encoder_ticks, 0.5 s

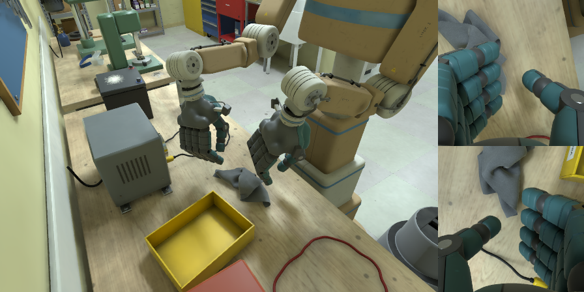R joints 42 -9 59 13 -102 -1, 559 0 1008, -12 23 -97, 94 35 -4, 27, tips 0 -28 180, 43 24 183, 14 24 183, -14 24 183, -43 24 183. L joints 10 -5 105 7 -111 -14, 442 144 996, 5 -20 -98, -94 33 -12, 30, tips 0 30 181, 43 -25 183, 14 -25 183, -14 -25 183, -43 -25 183. Torso joints 747. Camera 823 552 1514, -36 -69 -63, -87 50 -6
2530,1949,2724,2190,889,2037,27,0,-28,180,43,24,183,14,24,183,-14,24,183,-43,24,183,2166,1989,3245,2123,785,1893,30,0,30,181,43,-25,183,14,-25,183,-14,-25,183,-43,-25,183,747

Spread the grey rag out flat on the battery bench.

2530,1949,2723,2191,889,2037,27,0,-28,179,43,25,183,14,25,183,-14,25,183,-43,25,183,2062,1974,3248,2170,1010,1807,17,0,18,176,43,-21,182,14,-21,182,-14,-21,182,-43,-21,182,747
